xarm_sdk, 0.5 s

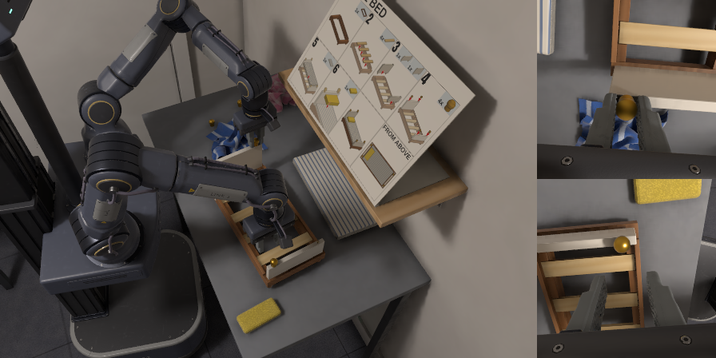R 446 -287 953, 0 0 -100, -95 -31 0, 38. L 477 53 934, 0 0 -100, -95 -31 0, 19. Base. Camera 320 -866 2019, 12 58 -81, 98 -20 1
right.set_servo_cartesian([446.3, -286.5, 952.6, -179.9, 0.0, -72.0])
right.set_gripper_position(290)
left.set_servo_cartesian([477.1, 53.0, 933.7, 180.0, 0.0, -72.1])
left.set_gripper_position(143)
base.move(0.0, 0.0, 0.0)

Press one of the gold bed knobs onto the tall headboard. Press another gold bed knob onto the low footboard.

right.set_servo_cartesian([446.2, -286.7, 952.6, -179.9, 0.0, -72.0])
left.set_servo_cartesian([476.8, 53.1, 923.6, 180.0, -0.1, -72.1])
left.set_gripper_position(4)
base.move(-0.1, 0.1, 0.0)
